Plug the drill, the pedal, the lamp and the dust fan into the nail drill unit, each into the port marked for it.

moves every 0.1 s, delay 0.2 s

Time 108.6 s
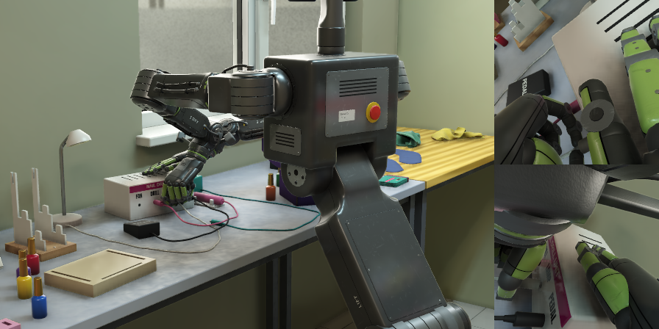C511 R453626800476594476408470475031t555604575i527645595m504654602r482646596l460623585e559575813 L455634776503600508573493568000t517462606i523447608m506455563r490457556l478459551e445549730

Rm504488511r507472522 L494497512
L495497511
hold
L494498510
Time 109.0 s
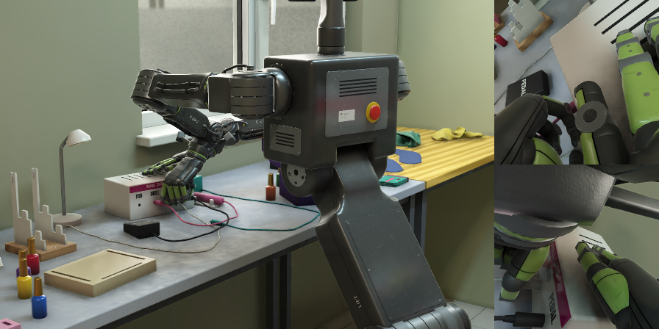C511 R453626800476594476408470475030t555604575i527645595m504653602r482646596l460623585e559575813 L455634777503600508573493568000t517462606i523447608m506455563r490457556l478459551e445550731

hold
hold
L496498507
L499498504
L501498501
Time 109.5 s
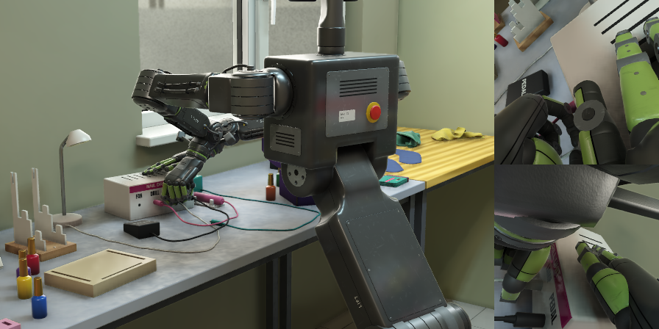C511 R453626800476594476408470475030t555604575i527645595m504653602r482646596l460623585e559575813 L455634777503600508573493568000t517462606i523447608m506455563r490457556l478459551e445550731

Rl500494506 L503498499
Rr507472522
L502499499
hold
